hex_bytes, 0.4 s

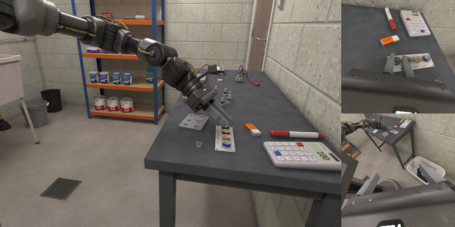R -393 -16 -9, 58 56 59, 67 10 -74, 110. L 164 265 599, 70 60 -39, -49 0 -87, 19. Camera 298, 0 38 93, 100 -1 0

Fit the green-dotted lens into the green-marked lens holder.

8008008008008008000007EC800816800800800D80
